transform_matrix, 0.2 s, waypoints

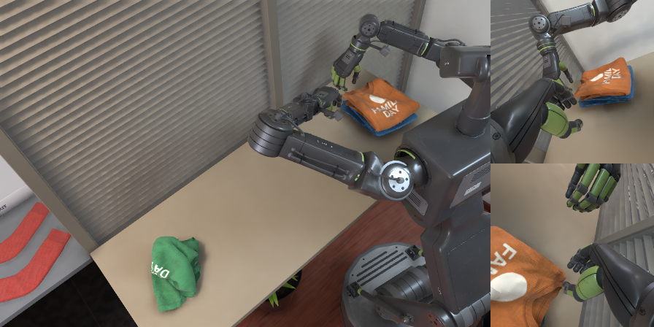R 542 -56 128, 3 -16 -99, -3 99 -16, 28, tips 15 26 124, 21 68 125, 4 68 125, -13 69 122, -28 71 109. L 444 82 163, 7 -35 -94, -48 81 -33, 31, tips 14 -24 124, 21 -69 125, 4 -70 125, -13 -70 122, -28 -72 109. Base. Camera -395 748 1290, 57 -22 -79, -49 -87 -12
right matrix: -0.999 -0.028 0.031 0.542 -0.033 0.987 -0.157 -0.056 -0.026 -0.158 -0.987 0.128; gripper: 0.028; thumb: 0.015 0.026 0.124; index: 0.021 0.068 0.125; middle: 0.004 0.068 0.125; ring: -0.013 0.069 0.122; little: -0.028 0.071 0.109
left matrix: -0.873 -0.483 0.070 0.444 -0.476 0.809 -0.345 0.082 0.110 -0.335 -0.936 0.163; gripper: 0.031; thumb: 0.014 -0.024 0.124; index: 0.021 -0.069 0.125; middle: 0.004 -0.070 0.125; ring: -0.013 -0.070 0.122; little: -0.028 -0.072 0.109
base: 0.000 0.000 0.000

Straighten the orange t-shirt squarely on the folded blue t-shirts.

right matrix: -1.000 -0.012 0.023 0.538 -0.015 0.990 -0.139 -0.066 -0.021 -0.140 -0.990 0.141; ring: -0.013 0.070 0.122; little: -0.028 0.070 0.109
left matrix: -0.880 -0.470 0.066 0.444 -0.461 0.816 -0.349 0.082 0.110 -0.338 -0.935 0.163; thumb: 0.015 -0.024 0.124
base: 0.000 0.001 0.000
